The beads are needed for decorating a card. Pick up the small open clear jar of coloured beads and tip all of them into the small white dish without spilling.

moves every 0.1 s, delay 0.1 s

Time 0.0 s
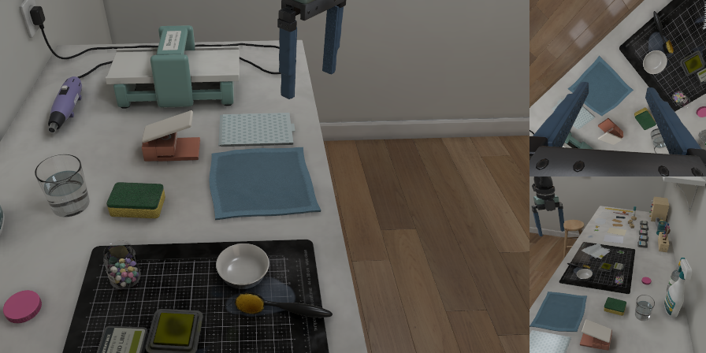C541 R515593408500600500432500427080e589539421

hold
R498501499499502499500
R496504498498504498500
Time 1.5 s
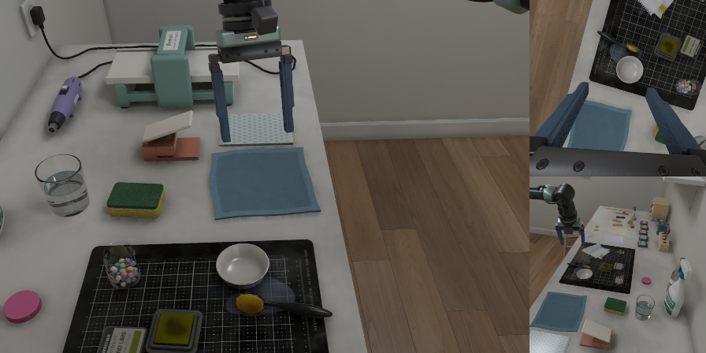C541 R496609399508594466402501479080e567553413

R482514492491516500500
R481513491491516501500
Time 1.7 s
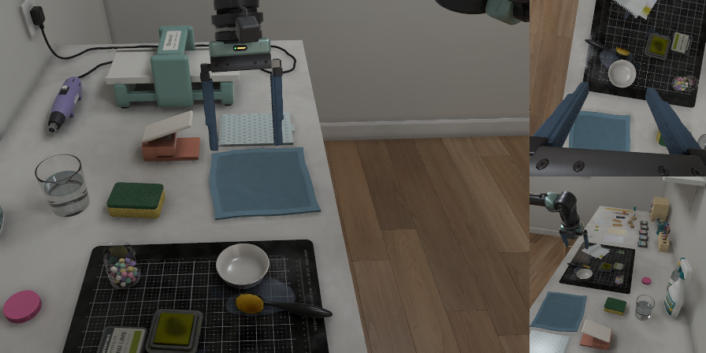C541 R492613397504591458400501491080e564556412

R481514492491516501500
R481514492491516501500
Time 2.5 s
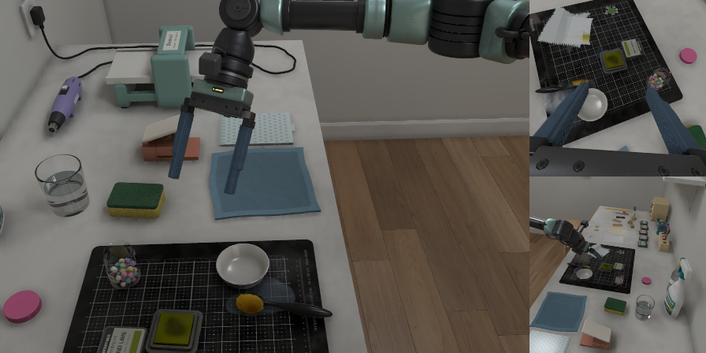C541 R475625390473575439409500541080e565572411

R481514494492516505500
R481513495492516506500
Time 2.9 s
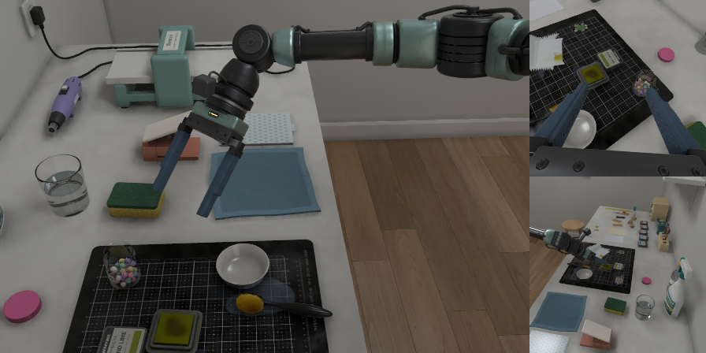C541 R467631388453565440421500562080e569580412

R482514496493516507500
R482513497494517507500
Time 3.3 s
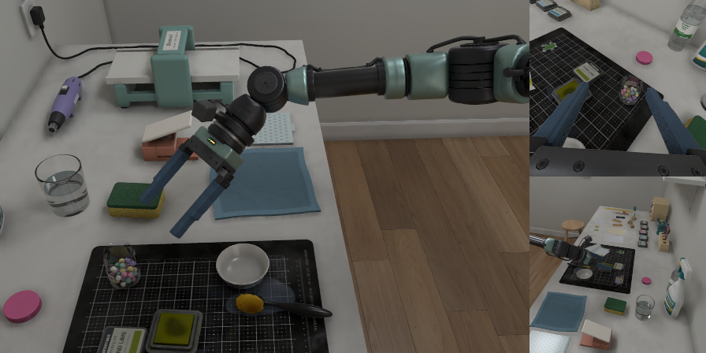C541 R459637386432553449439500580080e575590410

R483513498496515508500e507518492
R484512498496515508500e505519490
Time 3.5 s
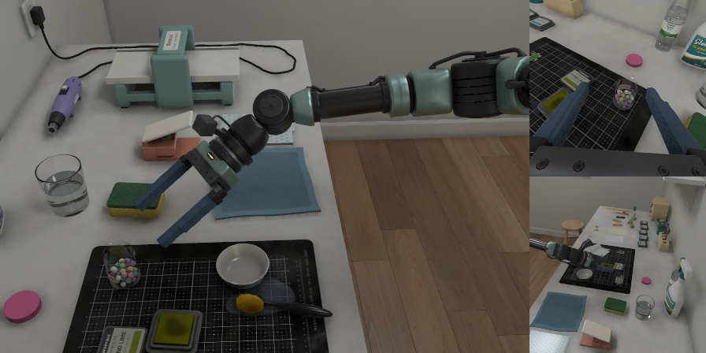C541 R455641385424547455449500586080e577595409

R487511499497514507500e504517489
R490509499498511506500e502513491
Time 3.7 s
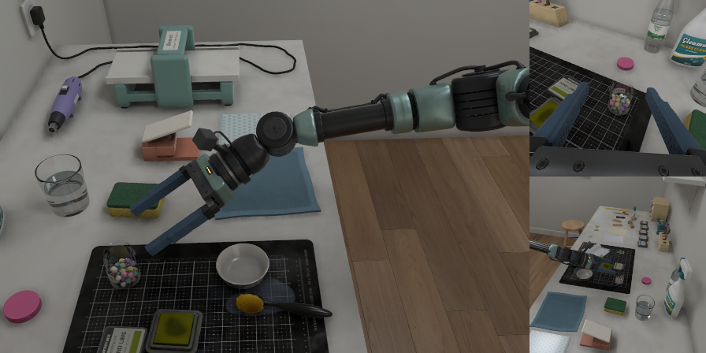C541 R451643385417541463459500591080e578599407

R493506499498508505500
R495505500499506503500
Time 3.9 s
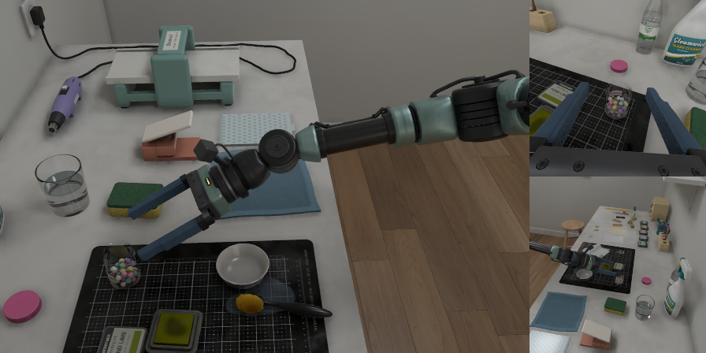C541 R449645385412537469466500594080e578602404

R496503500500503502500
R498502500500501501500
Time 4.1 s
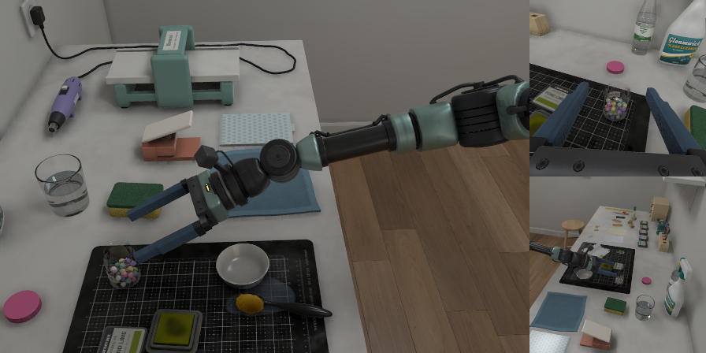C541 R448646385410535472470500595080e578603403

hold
hold
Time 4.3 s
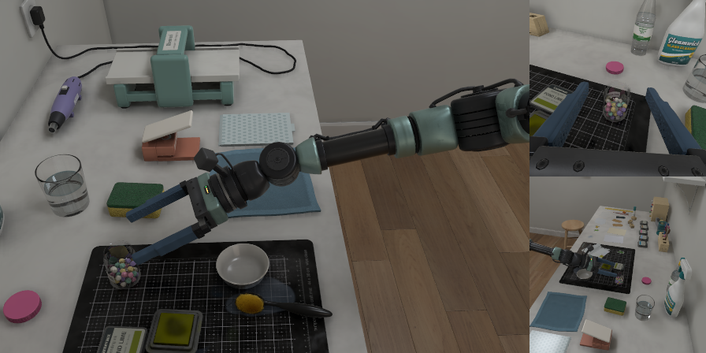C541 R448646385410534472471500596080e578604402

R499500500
R495505498
R490512496500500500497
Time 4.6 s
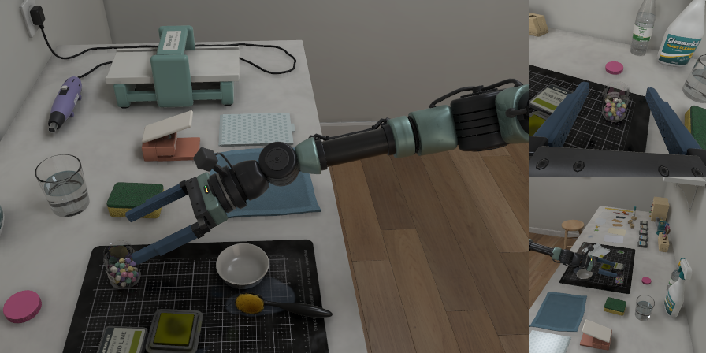C541 R448646385410534472470500596080e578604402

R484519495
R481523495500500500497
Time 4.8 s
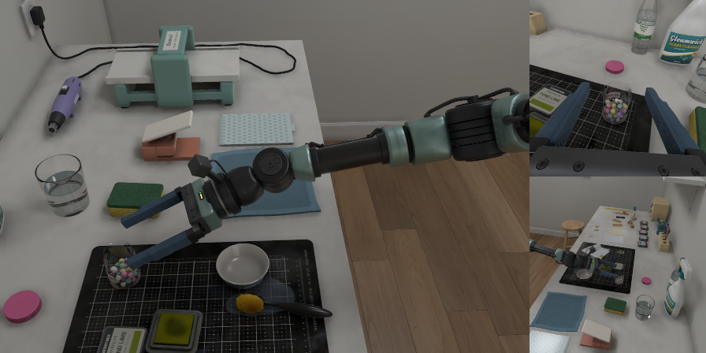C541 R445650384410534472470500596077e575606399

R483523495
R485520496500501500497
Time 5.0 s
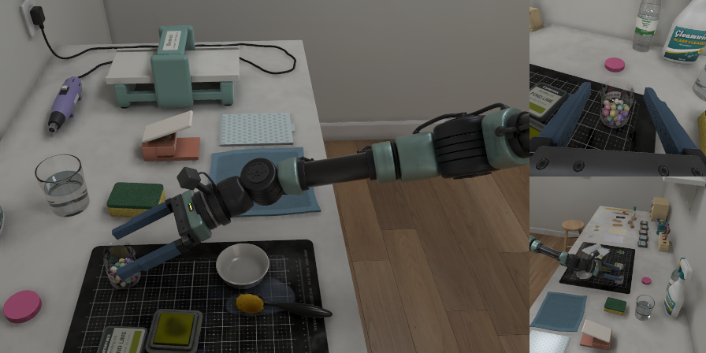C541 R441655383410534472470500595074e570609392

R488515497
R492511497500500500497
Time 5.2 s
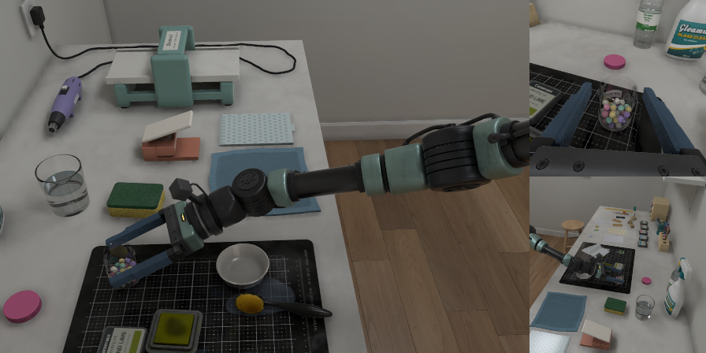C541 R437659382410534472471500596071e564609386

R496506499
hold
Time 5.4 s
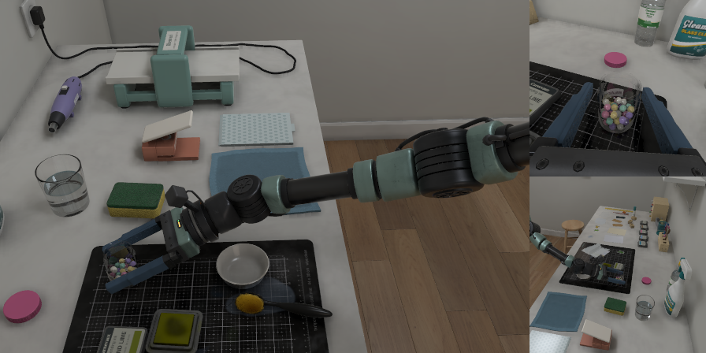C541 R436661381410534472470500596068e560608382

hold
R500499500500500500497
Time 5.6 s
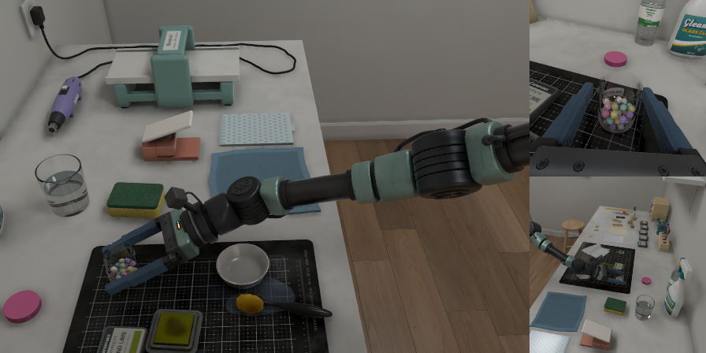C541 R436661381410534472471500596068e559608381

hold
R500500500500500500497
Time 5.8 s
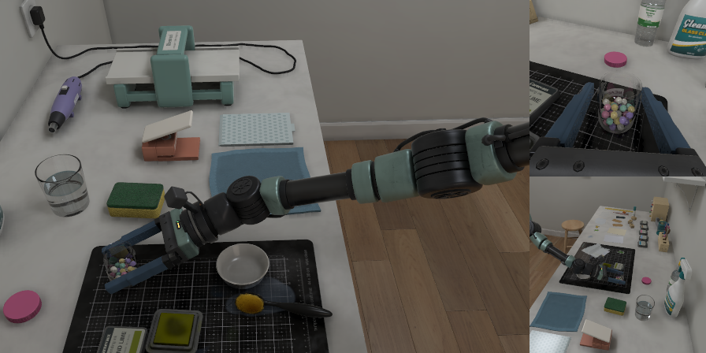C541 R436661381410534472470500596065e559608381

hold
R500500500500500500497
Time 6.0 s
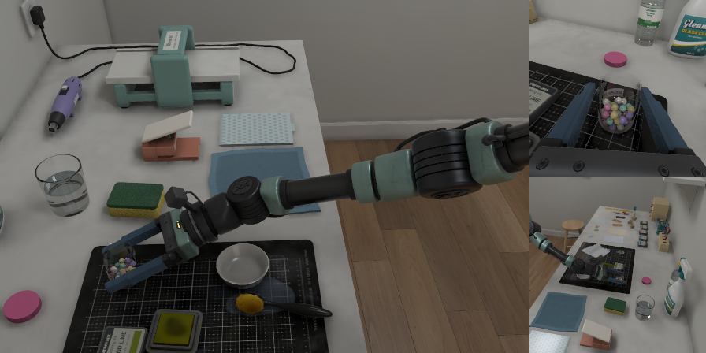C541 R436661381410534472471500596062e559608381

hold
R500500500500500500497
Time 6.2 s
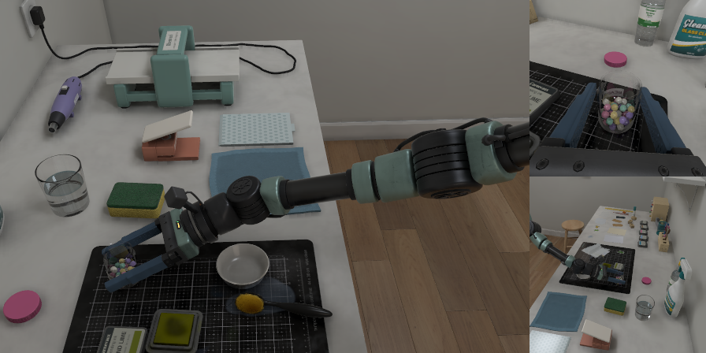C541 R436661381410534472471500596059e559608381

hold
R500500500500500500497
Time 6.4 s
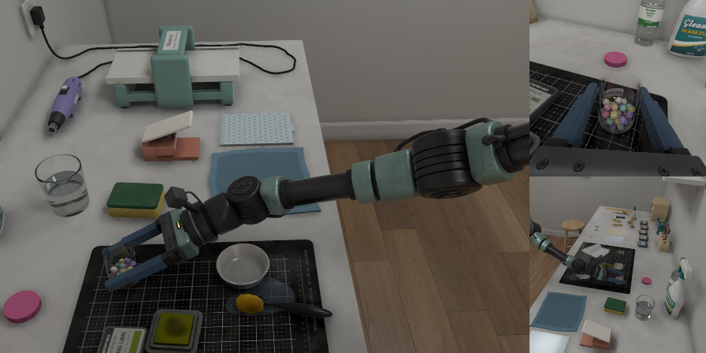C541 R436661381410534472471500596056e559608381

hold
R500500500500500500497
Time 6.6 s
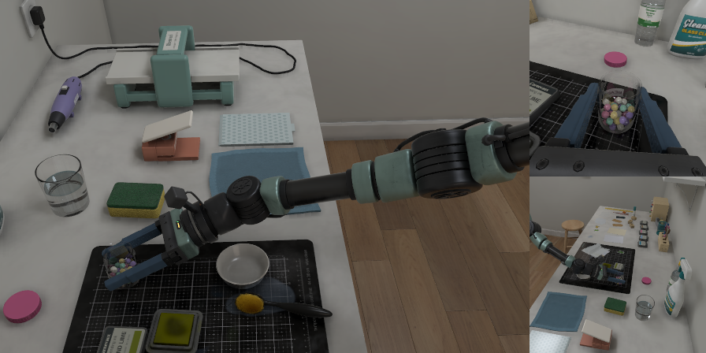C541 R436661381410534472471500596053e559608381

hold
R500500500500500500497
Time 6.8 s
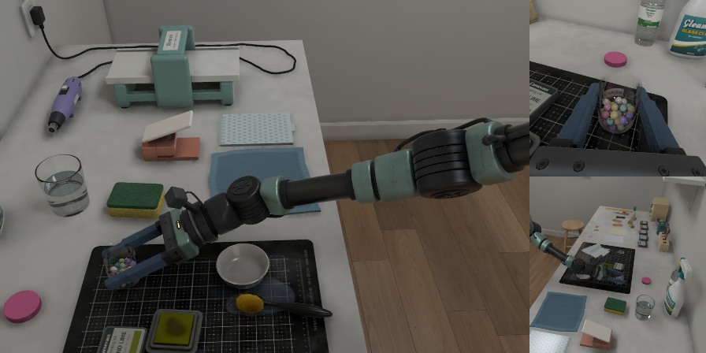C541 R436661381410534472471500596050e559608381

hold
R500500500500500500497
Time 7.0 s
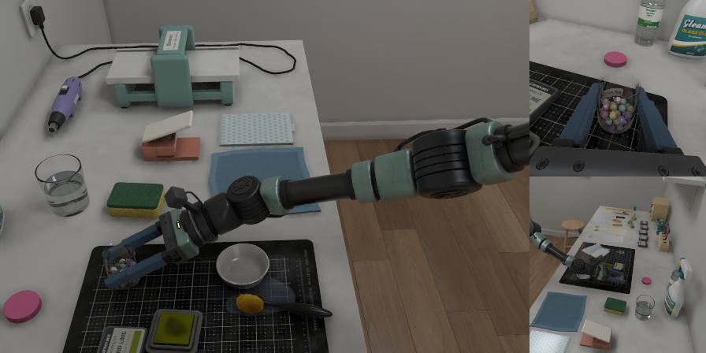C541 R436661381410534472471500596047e559608381

hold
R500500500500500500497
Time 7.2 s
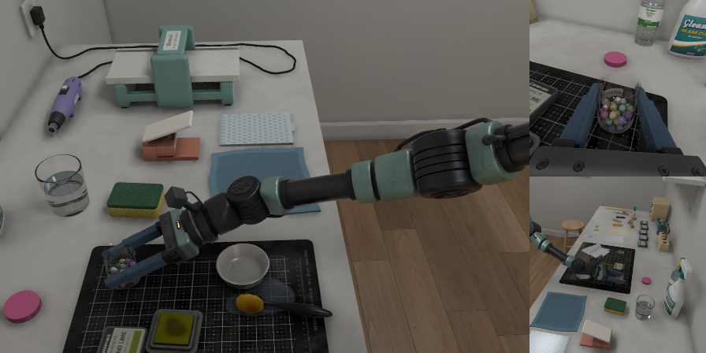C541 R436661381410534472471500596047e559608381

hold
hold
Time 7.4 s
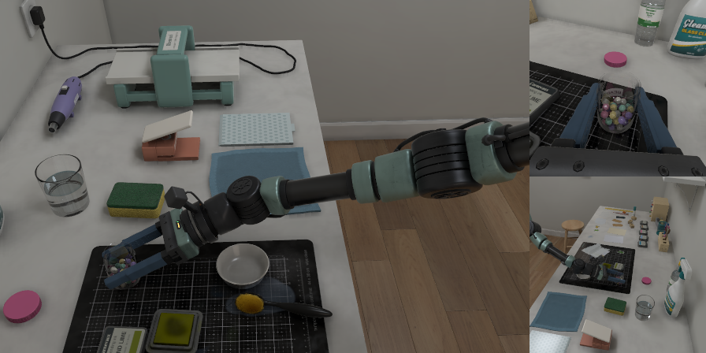C541 R436661381410534472471500596047e559608381

hold
R502492502
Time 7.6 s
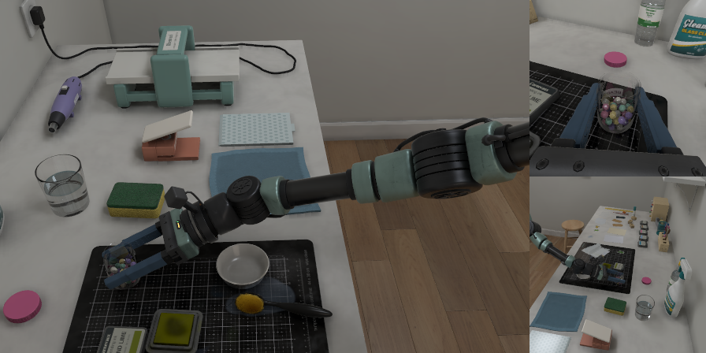C541 R436661381410534472471500596047e559608381

R505484503501499499500
R510482503503496497500
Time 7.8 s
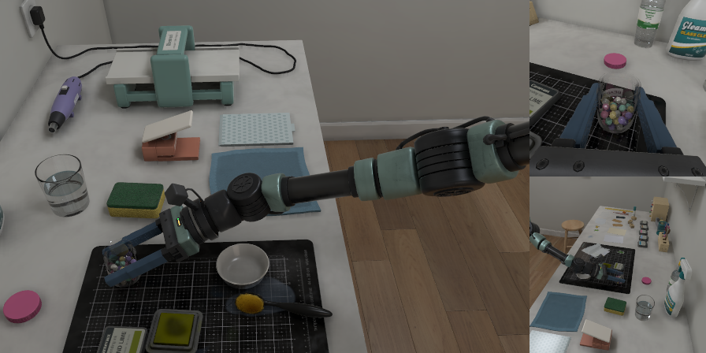C541 R437659382410534472470500596047e561608383

R515485503506492495500
R520490505508489493500e512481532
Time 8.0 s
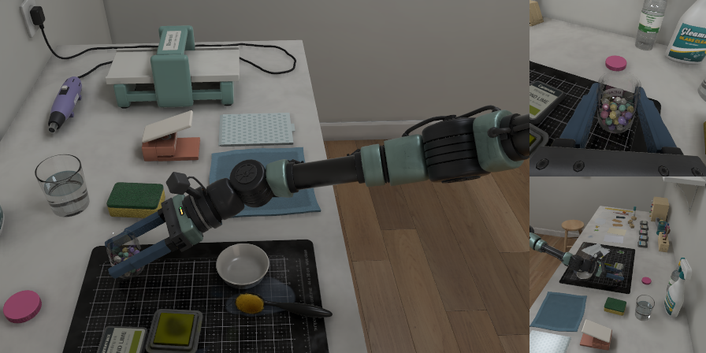C541 R439655382412537470466498594047e565607389

R524493506509488491500e510477530
R527495507509488490500e510479526
